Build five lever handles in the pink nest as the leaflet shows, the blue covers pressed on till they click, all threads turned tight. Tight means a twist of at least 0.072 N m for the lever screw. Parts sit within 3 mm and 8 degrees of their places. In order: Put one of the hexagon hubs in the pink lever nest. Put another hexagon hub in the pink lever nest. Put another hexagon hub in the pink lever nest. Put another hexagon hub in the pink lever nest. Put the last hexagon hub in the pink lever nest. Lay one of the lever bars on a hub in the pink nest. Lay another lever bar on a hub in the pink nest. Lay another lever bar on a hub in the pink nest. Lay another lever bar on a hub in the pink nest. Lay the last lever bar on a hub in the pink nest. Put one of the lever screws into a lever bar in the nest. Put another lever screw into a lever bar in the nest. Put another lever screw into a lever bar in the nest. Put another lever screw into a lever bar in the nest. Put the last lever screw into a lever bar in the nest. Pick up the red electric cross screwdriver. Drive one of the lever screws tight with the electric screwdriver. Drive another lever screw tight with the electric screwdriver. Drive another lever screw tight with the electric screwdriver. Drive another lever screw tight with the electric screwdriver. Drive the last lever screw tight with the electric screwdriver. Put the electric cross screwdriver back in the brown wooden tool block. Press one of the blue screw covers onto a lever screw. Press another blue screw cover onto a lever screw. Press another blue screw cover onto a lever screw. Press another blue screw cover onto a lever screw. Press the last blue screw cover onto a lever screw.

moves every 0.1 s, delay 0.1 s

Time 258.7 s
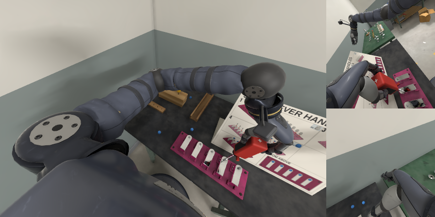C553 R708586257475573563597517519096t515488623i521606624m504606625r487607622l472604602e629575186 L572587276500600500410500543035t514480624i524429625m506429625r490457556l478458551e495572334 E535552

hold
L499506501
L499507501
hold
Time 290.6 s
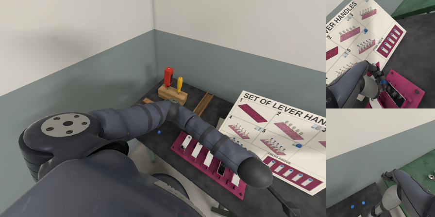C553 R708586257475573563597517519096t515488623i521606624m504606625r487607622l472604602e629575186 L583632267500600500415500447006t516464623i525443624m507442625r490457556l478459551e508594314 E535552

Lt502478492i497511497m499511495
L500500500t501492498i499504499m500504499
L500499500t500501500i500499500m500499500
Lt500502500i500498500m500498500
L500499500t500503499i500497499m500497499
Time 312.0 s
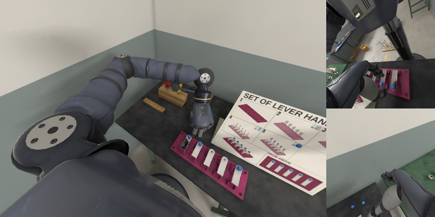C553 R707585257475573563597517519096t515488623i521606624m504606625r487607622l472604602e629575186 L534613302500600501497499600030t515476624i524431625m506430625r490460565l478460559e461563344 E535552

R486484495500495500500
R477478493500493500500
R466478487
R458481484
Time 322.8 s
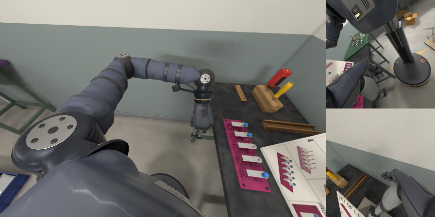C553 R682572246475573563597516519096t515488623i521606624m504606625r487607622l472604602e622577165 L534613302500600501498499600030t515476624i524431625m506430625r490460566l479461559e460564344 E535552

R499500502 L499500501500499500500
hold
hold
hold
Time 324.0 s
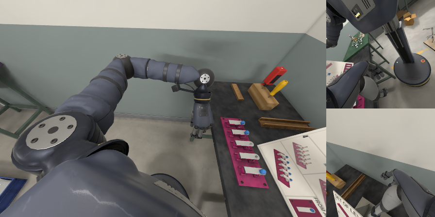C553 R682572246475574563597516519096t515488623i523606624m506606625r488550601l475558603e621577163 L534613302500600501497499600030t515476624i524431625m506430625r490460566l479461559e461564344 E535552

Rl501493467
Rr500500495l500500489
Rr500500498l501500498
Rr500500498l500500498 E490499
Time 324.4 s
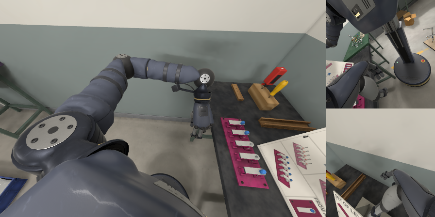C553 R682572246475574563597516519096t515488623i523606624m506606625r490539570l479539562e621577163 L534613302500600501497499600030t515476624i524431625m506430625r490460566l479461559e461564344 E535552

Rr500500498 E469498
Rl500500498 E441496
Rr500501499 E410493
Rr500501499 E383491
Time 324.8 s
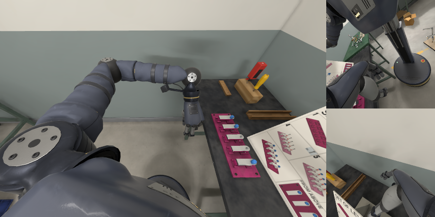C552 R677572273466574559593516533096t515488623i523606624m506606625r490539568l479539560e629577182 L522613306500600501482499598030t515476624i524431625m506430625r490460566l479461559e444564337 E526552

E360489
Rr500500499 E345488
Rr500500499 E336488
E337488
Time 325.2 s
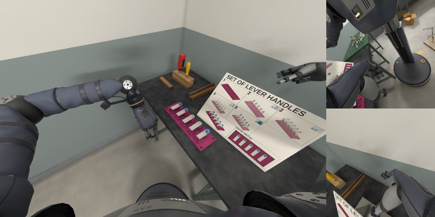C549 R620573363439574529558516580096t515488623i523606624m506606625r490540567l479539560e632578262 L474614303499600501430499571030t515476624i524431625m506430625r490460566l479461559e391565285 E492549

E345488
E361489
E383491
E412493
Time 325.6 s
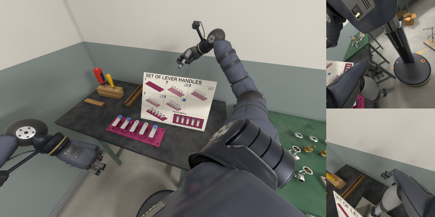C546 R511575407434574486497516599096t515488623i523606624m506606625r490540566l479539560e583580334 L432616270499600500401499513030t515476624i524431625m506430625r490460566l479461559e378566205 E454546

E444496
hold
hold
hold
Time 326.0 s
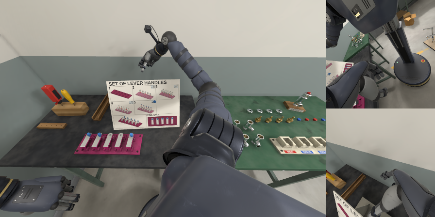C545 R466575404439574470473516595096t515488623i523606624m506606625r490540566l479539560e553580350 L423616251499600500401499488030t515476624i524431625m506430625r490460566l479461559e387567175 E440545

hold
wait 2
R502502501500498500500t500502501i501497501m500498500
R506504502501496499500t500510501i501487501m500490500
R512510503502493497500t500511501i500485501m500488500
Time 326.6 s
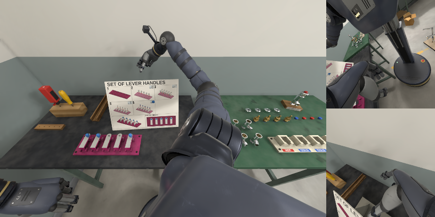C545 R465575403440574469471516594096t515488623i523605624m506606625r490540566l479539560e552580351 L423616251499600500401499488030t515476624i524431625m506430625r490460566l479461559e387567174 E440545

R519516505503491496500t500514501i500488500m500488500
R526522506504488494500t500512500i500490500m500488500
R532526505505486492500t500512500i500489500m500488500
R535529503507485491500t500512500i500489500m500488500
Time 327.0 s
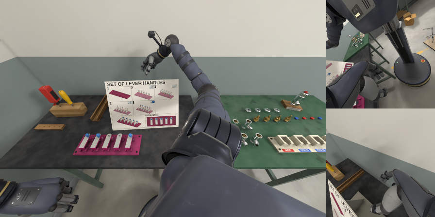C545 R473582405449578465459514590071t515504625i524588626m506591625r490540566l479539560e554583349 L423616251499600500401499488030t515476624i524431625m506430625r490460566l479461559e387567174 E440545

R536530502508485491500t500511500i500489500m500488500
R536530500509485491500t500510500i500493500m500488500
R537530498510485491500t500509500i500494500m500495500
R537531496511485491500t500502500i500496500m500495500
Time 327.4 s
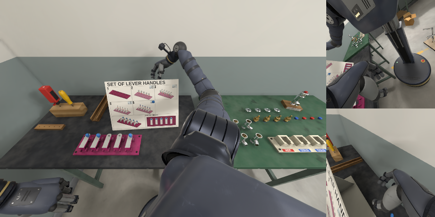C545 R489595406467588465442511581043t515517625i524574626m506575625r490540566l479539560e557589345 L423616251499600500401499488030t515476624i524431625m506430625r490460566l479461559e387567174 E440545

R536531495512485491500t500503500
R535530494512486491500t500503499i500497499m500497499l500500499
R534529494512487492500t500511498i499494499m500494499r500501498l500501498
R531528495511489493500t500501500i500501500m501500500r500501500l500501500
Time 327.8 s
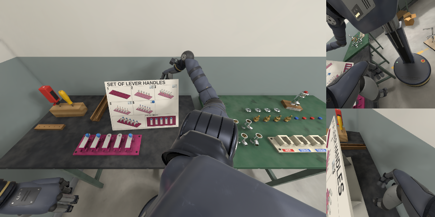C545 R505609405485596476427506568033t515522624i524570625m506571625r490540566l479539560e562597338 L423616251499600500401499488030t515476624i524431625m506430625r490460566l479461559e387567174 E440545

R528527496510491495500i500502501m500501501l500500501
R526528499510492496500r500500501
R524529501509493496500i500501500m500501500
R521531504507494496500
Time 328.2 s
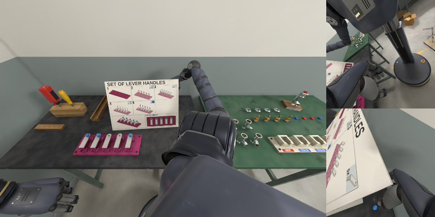C545 R519621404495599491418502557031t515524624i524570626m506570626r490541566l478539560e567604330 L423616251499600500401499488030t515476624i524431625m506430625r490460566l479461559e387567174 E440545

R518531507505495497500
R513529509504496499500
R509526510502497499500
R505518508501498499500
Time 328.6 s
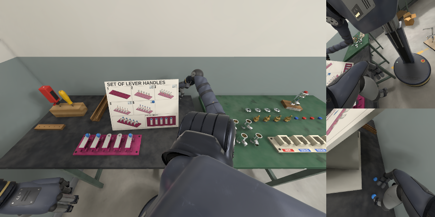C545 R527634408500600499414500551032t515523624i524571625m506570625r490541566l478539560e568608325 L423616251499600500401499488030t515476624i524431625m506430625r490460566l479461559e387567174 E440545

R502510505501499500500
R501505502
hold
hold
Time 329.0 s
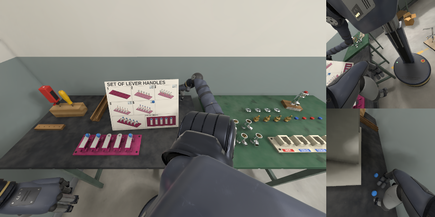C545 R528640410500600500413500549032t515523624i524571625m506570625r490541566l478539560e567608326 L423616251499600500401499488030t515476624i524431625m506430625r490460566l479461559e387567174 E440545

hold
R500507500
R501514500
R501517500
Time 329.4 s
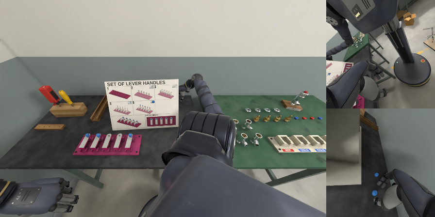C545 R528642410500600500413500549032t515523624i524571625m506570625r490541566l478539560e566608326 L423616251499600500401499488030t515476624i524431625m506430625r490460566l479461559e387567174 E440545

R500515500
R499510500
hold
hold
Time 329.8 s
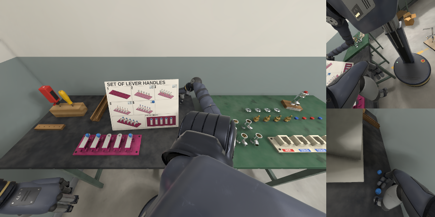C545 R528647410500600500413500549032t515523624i524571625m506570625r490541566l478539560e565610325 L423616251499600500401499488030t515476624i524431625m506430625r490460566l479461559e387567174 E440545

hold
Rt500506500i500495500m500495500
hold
Ri500495500m500495500
Rt500505500i500495500m500495500
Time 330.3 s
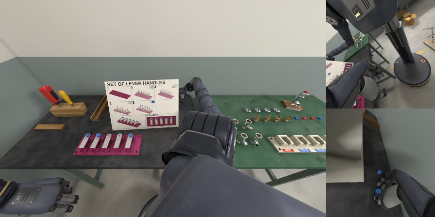C545 R528647410500600500413500549024t515528624i524566625m506566625r490541566l478539560e565610325 L423616251499600500401499488030t515476624i524431625m506430625r490460566l479461559e387567174 E440545

Rt500504500i500495500m500495500
Rt500504500i500495500m500495500
Rt500505500i500494500m500495500
Rt500505500i500495500m500495500
